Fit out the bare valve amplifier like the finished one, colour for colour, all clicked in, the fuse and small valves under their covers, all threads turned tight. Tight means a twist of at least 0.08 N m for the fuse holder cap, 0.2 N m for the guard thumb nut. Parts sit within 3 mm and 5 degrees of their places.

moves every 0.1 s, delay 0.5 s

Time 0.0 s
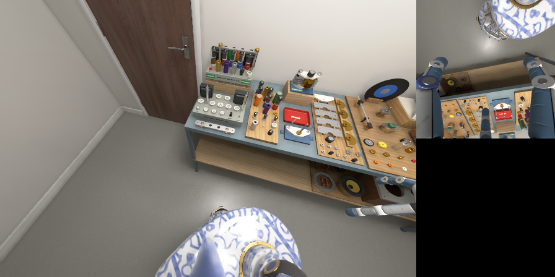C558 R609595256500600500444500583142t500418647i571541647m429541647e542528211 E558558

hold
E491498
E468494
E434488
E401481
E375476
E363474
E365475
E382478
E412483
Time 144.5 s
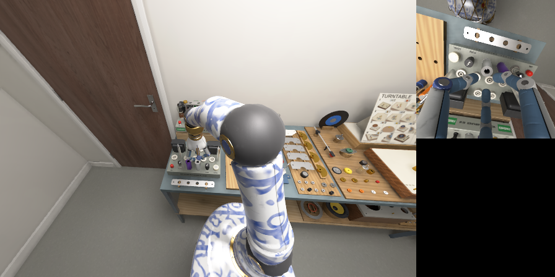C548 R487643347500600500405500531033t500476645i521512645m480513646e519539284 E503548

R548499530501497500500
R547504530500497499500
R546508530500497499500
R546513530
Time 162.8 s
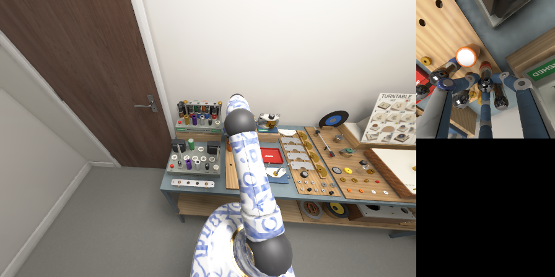C548 R535663401500600500461500592024t500480646i518510646m484509647e524572326 E503548

R500498500t500522488i473485482m525484482
R500489500i473484481m526484481
R499479499t500523487i472484480
R492470496500498500500i472483480m527483480
R483465492500497500500t500524486i471483479m528483479
R474462487500495500500t500525485i469482477m529482477
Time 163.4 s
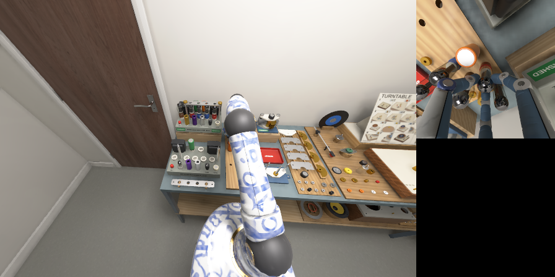C548 R535663401500600500461500592022t500480646i517510646m485509646e524572326 E503548

R469462484500494500500t500527483i467481474m531481474e486479479
R467463483500494501500t500527484e486481478
R467463482499494500500
R469466476499493500500i468480474
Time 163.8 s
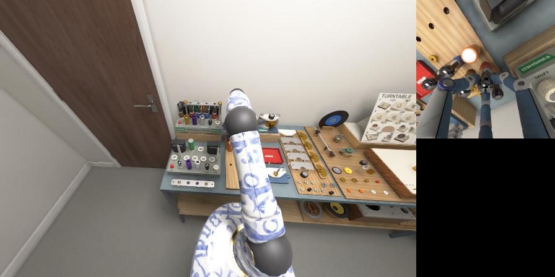C548 R533653400500600500459500591022t500480646i517510646m485509646e524568323 E503548

R471471470500492500500
R475479462500491500500
R480488455499490500500
R486499452499490500500
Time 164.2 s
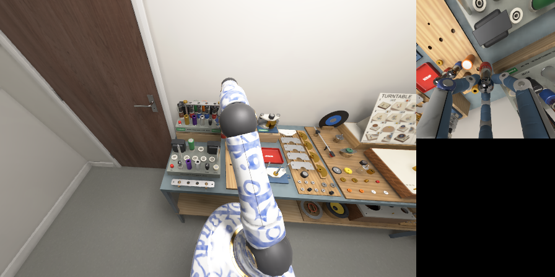C548 R518635392500600500451500587021t500481645i517510646m485509646e518557312 E503548

R489509453499490500500
R492522462499493500500
R495531475499496500500
R498530488
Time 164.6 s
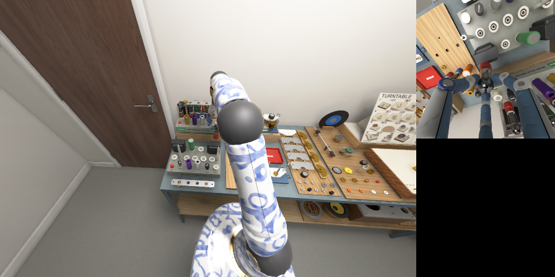C548 R509627379500600501441499581021t500481645i517510646m485509646e517549301 E503548

R499524496
R500514499
hold
R500501500
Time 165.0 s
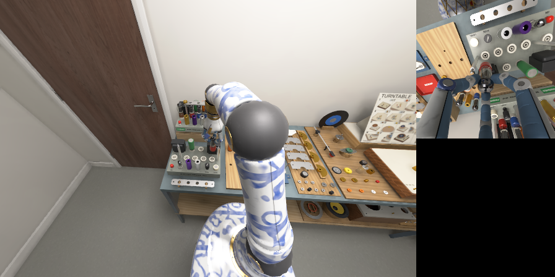C548 R505633362500600501432500573021t500481645i517510646m485509646e520540288 E503548

hold
Rm531480474
hold
hold
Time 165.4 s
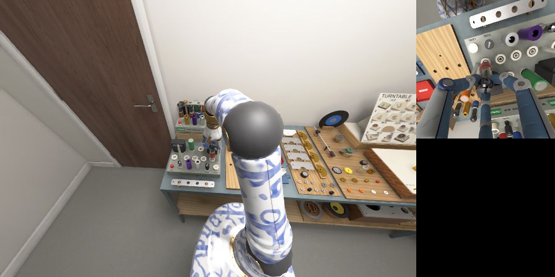C548 R505641359500600500431500573021t500481645i517510646m485509646e519541288 E503548

R500507499
R500513498
R500512499
R500507500
R501504501
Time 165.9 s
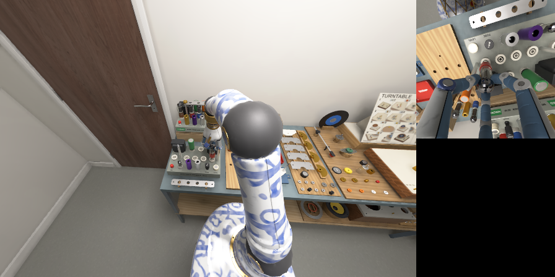C548 R505641359500600500431500573021t500481645i517510646m485509646e519541289 E503548

R501504502i468480474m530479475
R500505501
R500505500
hold
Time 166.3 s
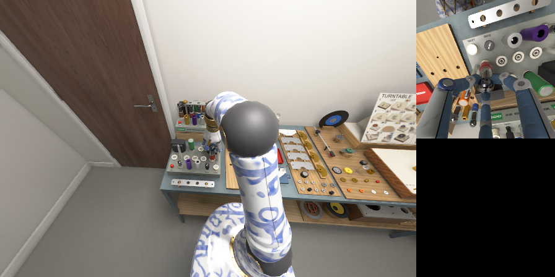C548 R505646359500600500431500573021t500481645i517510646m485509646e518542290 E503548

hold
hold
R500506500e495502502
R500511499
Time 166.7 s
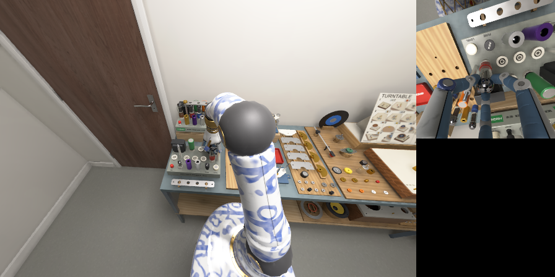C548 R505648359500600500431500573021t500481645i517510646m485509646e517543291 E503548

R500513499
R500515499
R500515500i468481475m532482474
R500514499
hold
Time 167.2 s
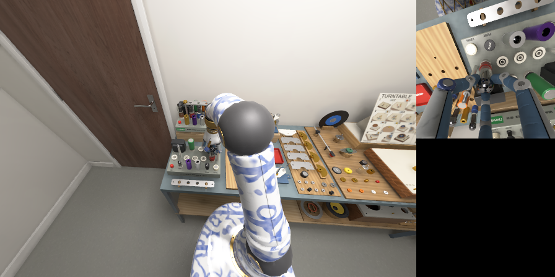C548 R505649359500600500431500573021t500481645i517510646m485509646e516543292 E503548

hold
R500509500
R500504500
R500500500
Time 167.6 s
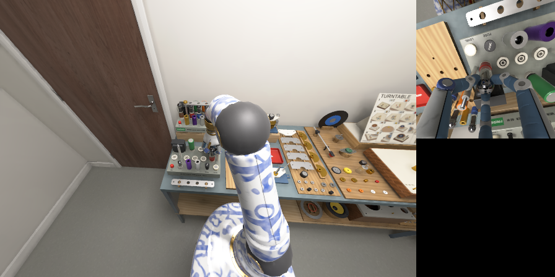C548 R504651360500600501431499573021t500481644i516511644m485509645e516544293 E503548

R500497500
R500497500
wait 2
Rt500514494i482489490m518489490
Rt500500499i499500500m501500500
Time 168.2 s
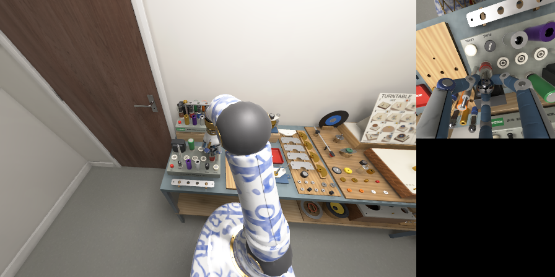C548 R505650359500600500431500573021t500481645i516511645m485509645e516544292 E503548

Rt500499500i501500500m499500500
Rt500499500i501501500m499501500
Rt500499499i501501499m499501499
hold
Rt500499499
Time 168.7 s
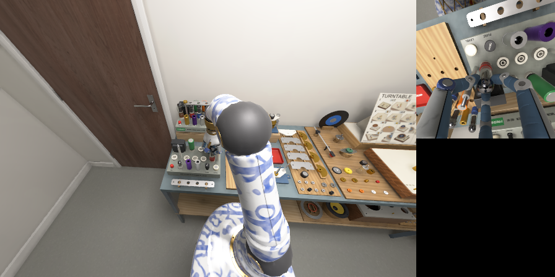C548 R505650359500600500431500573022t500481645i517511645m484509646e516544292 E503548

hold
hold
Rt500501500
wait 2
R500490499
R500479499
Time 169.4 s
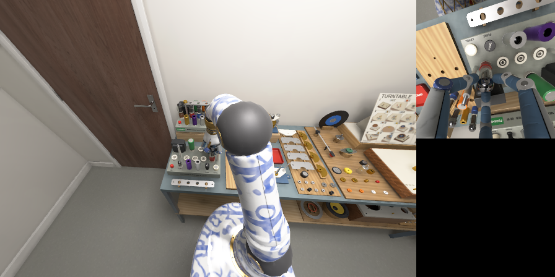C548 R505650359500600500431500573028t500478645i519512645m482511645e516543291 E503548

R500473500
R501471501t500498501i502501501m497502501
R503466503500499500500t500496501i503501501m495502501
R507464508500498500500t500495502i504501501m495502501
R517479521499494500500
R526498534499491500500
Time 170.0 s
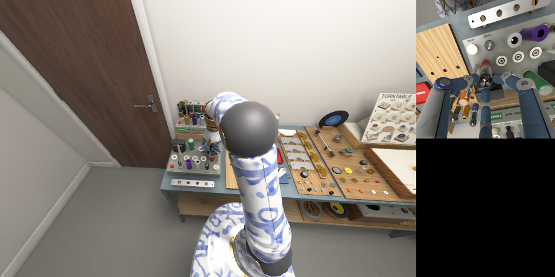C548 R505642359500600500431500573028t500478645i519512645m482511645e518541289 E503548

R531510540500489500500t500499500
R532511540500488500500
R532512538500488500500e503521535
R531516539501489500500
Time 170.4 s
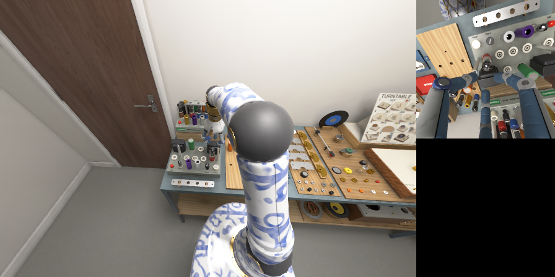C548 R507630362500600501430500571035t500474646i522513646m478513646e521540286 E503548

R530519538501490500500
R530521537501490500500
R529523536501490500500
R528525535501490500500
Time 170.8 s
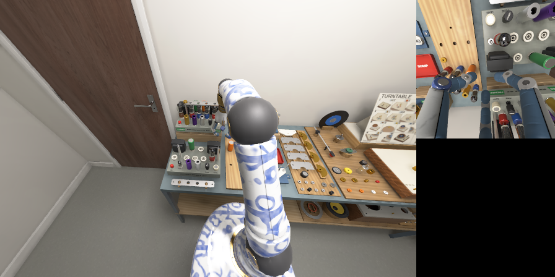C548 R521634380500600499418500557037t500473646i523513646m477513646e522549303 E503548

R528527535501490499500
R527528534501490500500
R523527530501492500500
R519525524501493500500
